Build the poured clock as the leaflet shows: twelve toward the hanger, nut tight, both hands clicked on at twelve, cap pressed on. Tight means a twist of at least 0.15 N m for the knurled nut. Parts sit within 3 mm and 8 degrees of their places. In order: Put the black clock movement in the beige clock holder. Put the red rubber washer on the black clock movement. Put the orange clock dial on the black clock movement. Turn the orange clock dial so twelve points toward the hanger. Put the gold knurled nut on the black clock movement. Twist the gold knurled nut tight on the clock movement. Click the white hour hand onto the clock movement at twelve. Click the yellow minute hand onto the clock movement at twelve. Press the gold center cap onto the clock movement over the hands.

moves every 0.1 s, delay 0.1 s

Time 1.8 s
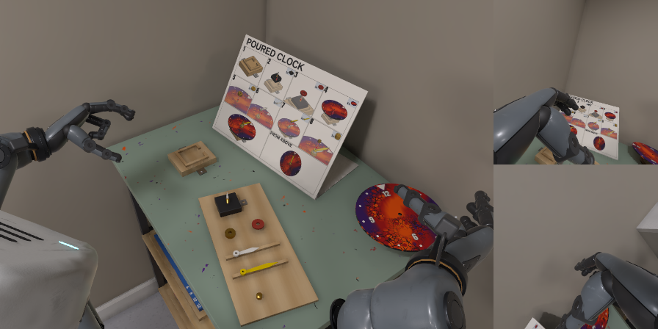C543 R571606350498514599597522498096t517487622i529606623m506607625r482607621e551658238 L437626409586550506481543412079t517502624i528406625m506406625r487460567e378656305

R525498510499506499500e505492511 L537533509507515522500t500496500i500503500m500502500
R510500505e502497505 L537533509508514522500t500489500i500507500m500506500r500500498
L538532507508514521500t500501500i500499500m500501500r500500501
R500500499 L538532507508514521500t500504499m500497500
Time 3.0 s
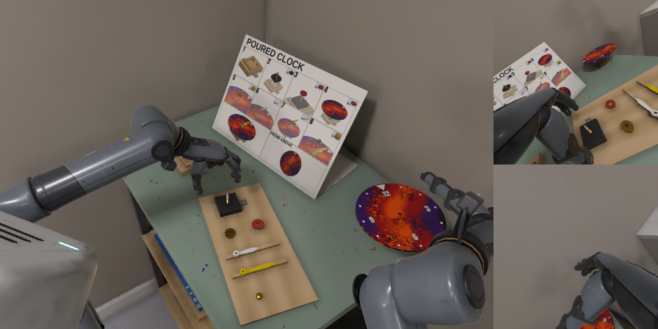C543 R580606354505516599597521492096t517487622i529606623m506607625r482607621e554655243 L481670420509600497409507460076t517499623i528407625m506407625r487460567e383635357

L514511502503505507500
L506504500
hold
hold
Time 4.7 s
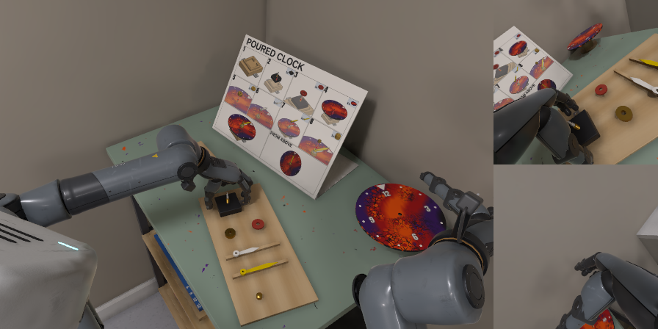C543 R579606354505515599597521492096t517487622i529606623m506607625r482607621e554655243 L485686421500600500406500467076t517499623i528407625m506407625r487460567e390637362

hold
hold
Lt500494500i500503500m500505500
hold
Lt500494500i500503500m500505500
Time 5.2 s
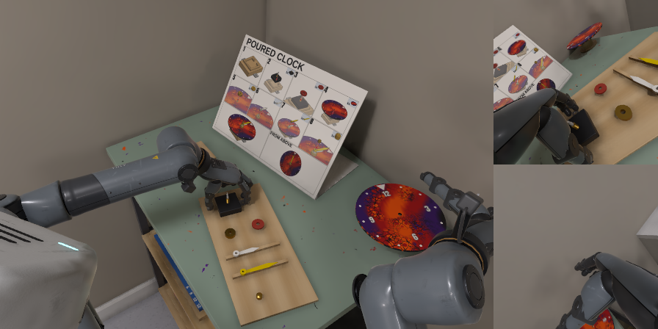C543 R580606354505515599597521492096t517487622i529606623m506607625r482607621e554655243 L485686421500600500406500467071t517497623i528409625m506409625r487460567e390638362

Lt500495500i500503500m500505500
Lt500495500i500503500m500505500
Lt500495500i500503500m500505500
Lt500495500i500503500m500505500
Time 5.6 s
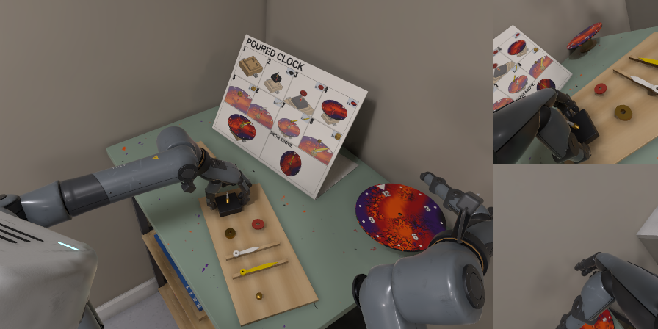C543 R580606354505515599597521492096t517487622i529606623m506607625r482607621e554655243 L485686421500600500406500467060t517490623i527412625m506416625r487460567e390638362

Lt500496500i500503500m500505500
Lt500501500i500503500m500501500
Li500503500
Li500504500
Li500504500
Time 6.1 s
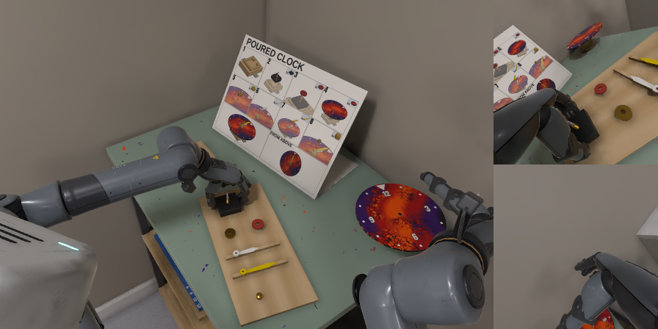C543 R580606354505515599597521492096t517487622i529606623m506607625r482607621e554655243 L485686421500600500406500467056t517489623i527416625m506418625r487460567e390638362

Li500504500
Li500505500
Lt500495500i500501499m500503499
L500499500t501486499i500504499m500506499r500500497
L500496500t501479498i500507499m500509498
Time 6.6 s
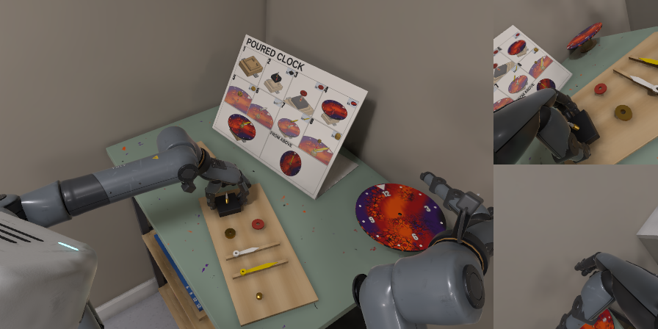C543 R580606354505515599597521492096t517487622i529606623m506607625r482607621e554655243 L485686421500600500406500467053t517490623i527420625m506419624r487460567e390638362

L500493500t501479497i499509499m500509498r500500497
L500491500i499511499m500511498r500500497
L500490500r500500497
L500489500t502480497r500500497
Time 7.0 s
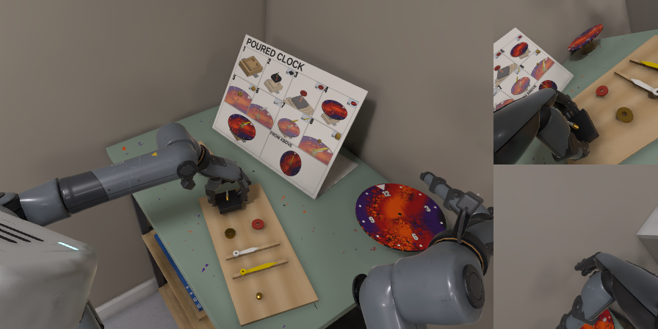C543 R580606354505515599597521492096t517487622i529606623m506607625r482607621e554655243 L485683421500600500406500467051t517487623i527420625m506420624r487460562e390637363

L500489500r500500497
L500492500
Lr500499497
hold
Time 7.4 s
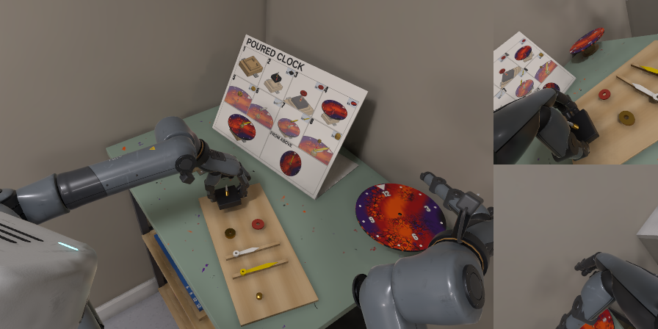C543 R580606354505515599597521492096t517487622i529606623m506607625r482607621e554655243 L485680421500600500406500467051t517487623i527420625m506420624r487460559e389635363

hold
Lr500499499
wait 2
L492494512500498500500
L484489526500496500500
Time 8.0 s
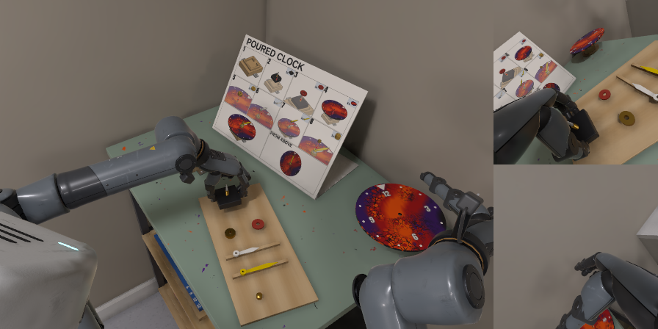C543 R580606354505515599597521492096t517487622i529606623m506607625r482607621e554655243 L485680421500600500406500467051t517487623i527420625m506420624r487458557e389635363

L478487537500494500500
L476488543500493500500
L474491546500492500500
L473494546501492500500
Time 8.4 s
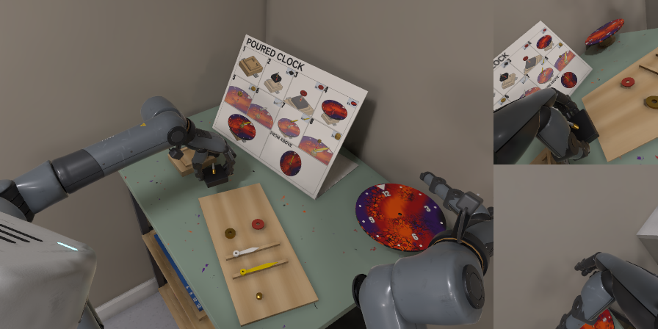C543 R579606354505515599597521492096t517487622i529606623m506607625r482607621e554655243 L475674438500600499409500458051t517487623i527420625m506420624r487458557e390632365

L473497545501493501500
L474500544501493501500
L478503539501493501500
L481506533500494500500
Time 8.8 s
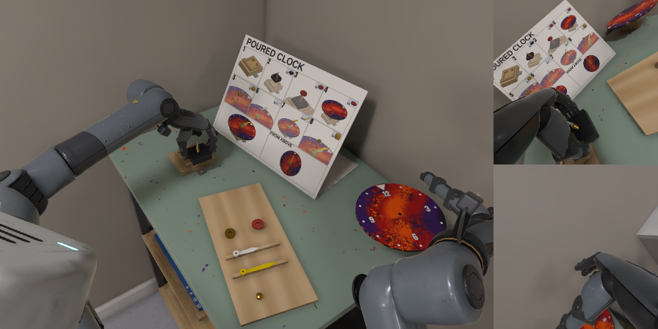C543 R579606354505515599597521492096t517487622i529606623m506607625r482607621e554655243 L465673455500600500414500449051t517487623i527420625m506420624r487458557e395630370

L485508525500496500500
L490508518501497500500
L495505510
L498502503501499501500
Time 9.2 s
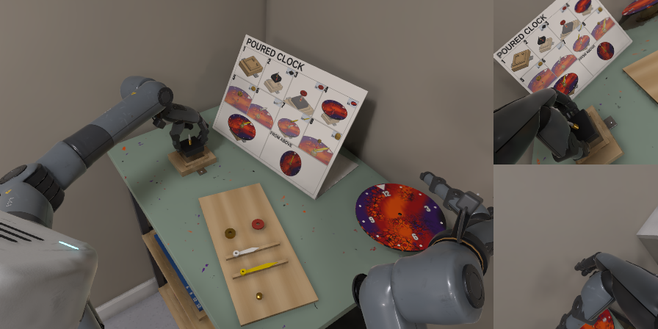C543 R580606354505516599597521492096t517487622i529606623m506607625r482607621e554655243 L458677467500600499418500443051t517487623i527420625m506420624r487458557e401630373

hold
hold
hold
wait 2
L500507500
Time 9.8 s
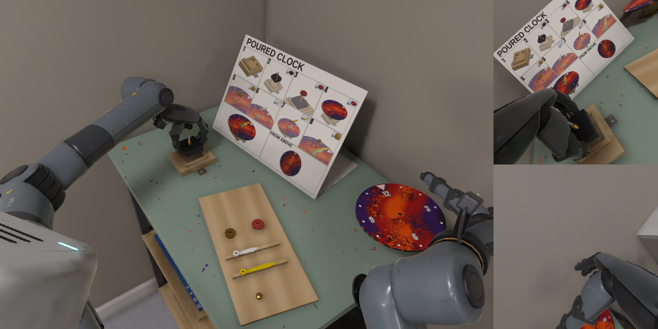C543 R579606354505515599597521492096t517487622i529606623m506607625r482607621e554655243 L458677467500600500418500443051t517487623i527420625m506420624r487458557e402630374

L500515500
L500516500500501500500
L500511500
hold
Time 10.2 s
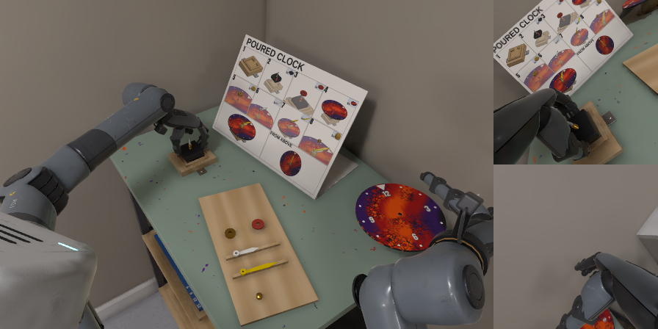C543 R580606354505515599597521492096t517487622i529606623m506607625r482607621e554655243 L458682467500600500417500444051t517487623i527420625m506420624r487458557e403632373

L499504500
hold
hold
L499502501
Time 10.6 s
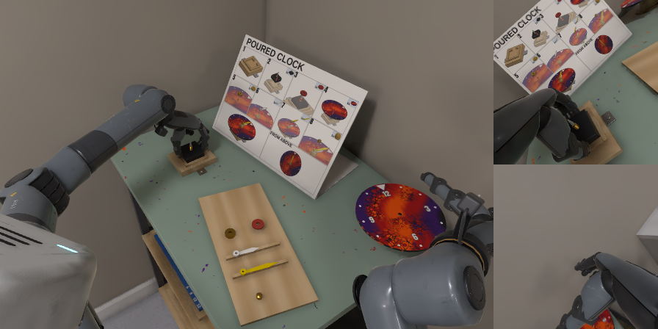C543 R580606354505515599597521492096t517487622i529606623m506607625r482607621e554655243 L458682467500600501417500444051t517487623i527420625m506420624r487458557e403632373

L500501501
hold
L499502501
L498502501
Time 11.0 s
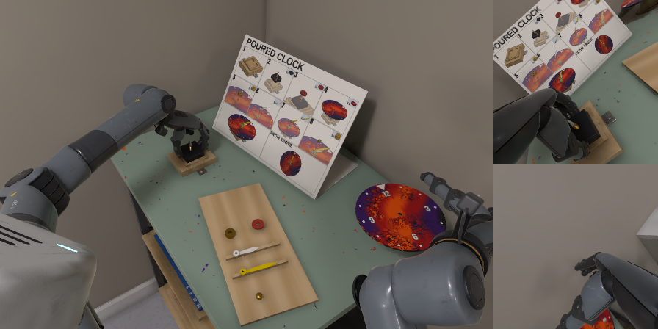C543 R580606354505515599597521492096t517487622i529606623m506607625r482607621e554655243 L458682467500600500417500444051t517487623i527420625m506420624r487458557e403632373

hold
L498503500
hold
L499503500
hold
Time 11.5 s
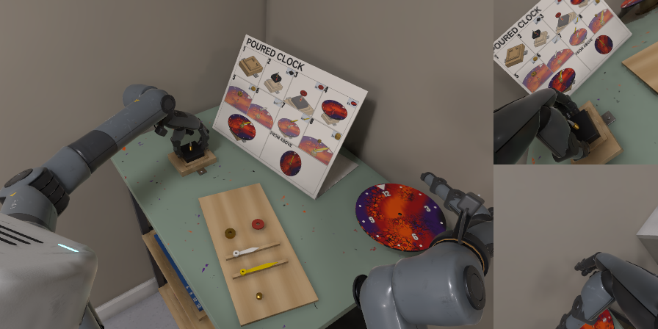C543 R580606354505515599597521492096t517487622i529606623m506607625r482607621e554655243 L458682467500600500417500444051t517487623i527420625m506420624r487458557e403632373

L500504500
hold
hold
L499503501
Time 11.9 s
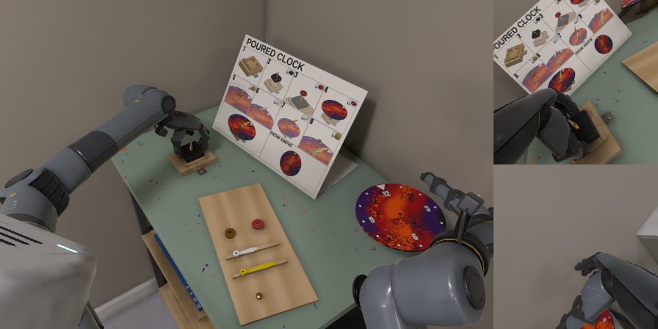C543 R580606354505515599597521492096t517487622i529606623m506607625r482607621e554655243 L458682467500600501417500444051t517487623i527420625m506420624r487458557e403633373

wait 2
L499502501
L500501502
L499501502
L498501502
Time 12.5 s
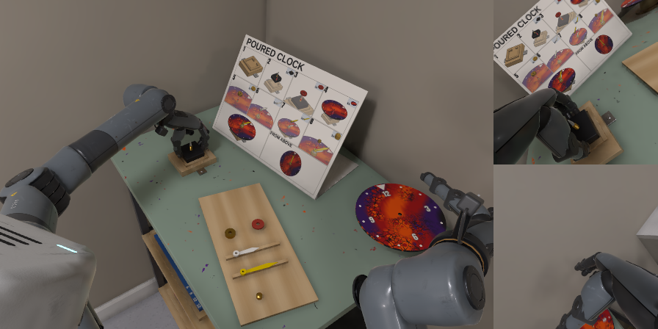C543 R579606354505515599597521492096t517487622i529606623m506607625r482607621e554655243 L458682467499600500417500444051t517488623i526421625m506421624r487458557e403632374

L497502502
L497503501
L497503500
L498503499
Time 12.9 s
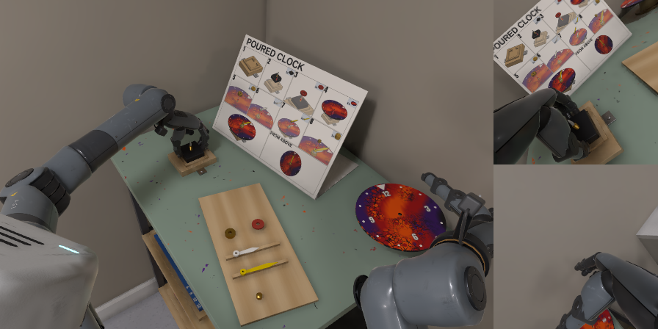C543 R580606354505515599597521492096t517487622i529606623m506607625r482607621e554655243 L458682467500600500417500444051t517488623i527421625m506420624r487458557e403632373

L499503499
L500503499
L501503499
L501503500
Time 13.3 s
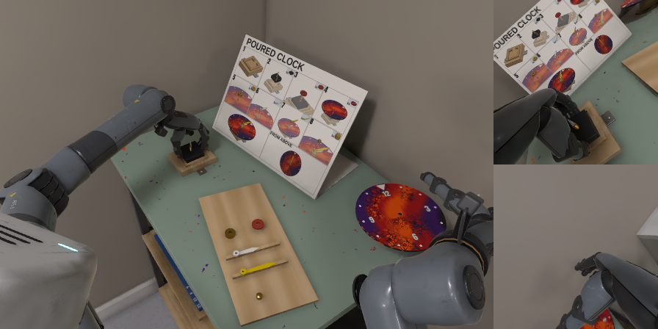C543 R580606354505515599597521492096t517487622i529606623m506607625r482607621e554655243 L458683467500600501417500444051t517487623i527421625m506420624r487458557e403633373

L500503501
L498503501
hold
hold
hold
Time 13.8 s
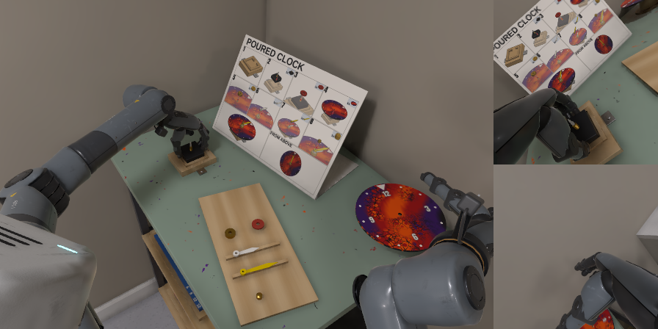C543 R580606354505515599597521492096t517487622i529606623m506607625r482607621e554655243 L458683467500600501417500444051t517488623i527421625m506420624r487458557e403633373

L499501500
L500499500
L501499499499500500500
L501499498
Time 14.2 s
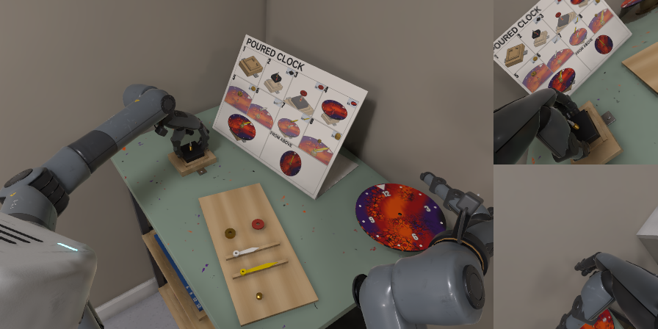C543 R579606354505515599597521492096t517487622i529606623m506607625r482607621e554655243 L458682467499600500417500444051t517488623i527421625m506420624r487458557e403632373

L500500499497500498500
L500500500496500497500
L500501501495500497500
L499502501495500497500
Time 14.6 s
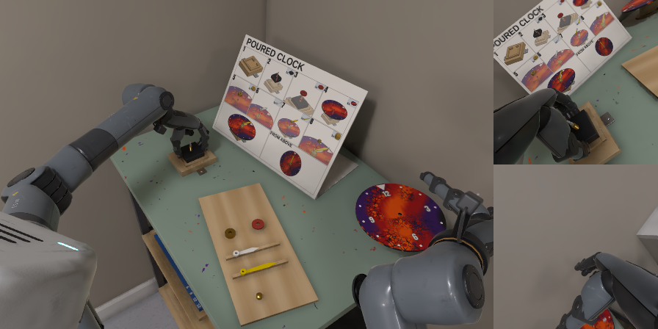C543 R579606354505515599597521492096t517487622i529606623m506607625r482607621e554655243 L458682467502600496417500444051t517488623i527421625m506420624r487458557e404632374

L500502501496500498500
L500502500497500499500
L500503500
hold
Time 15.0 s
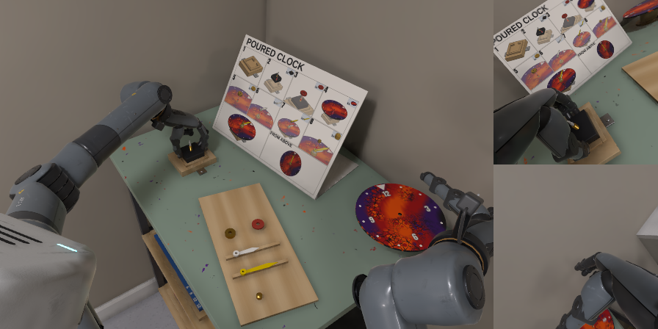C543 R579606354505515599597521492096t517487622i529606623m506607625r482607621e554655243 L458683467506599491417500444051t517488623i527421625m506421624r487458557e407632375

hold
L500501500
L500500501499500500500
L499500502
hold
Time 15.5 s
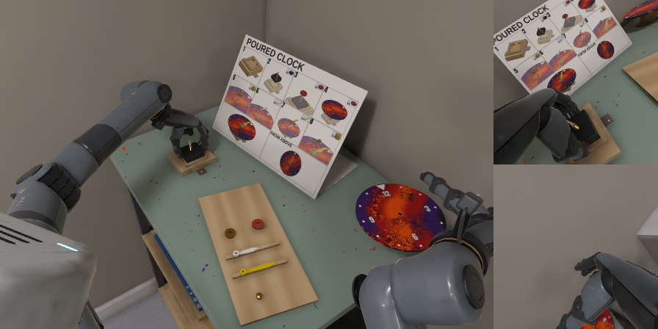C543 R579606354505515599597521492096t517487622i529606623m506607625r482607621e554655243 L458682467506599490417499444051t517488623i527421625m506421624r487458557e408632376

L499501501501500501500
L500502500503500502500
L500502499503500502500
L501502499503500502500
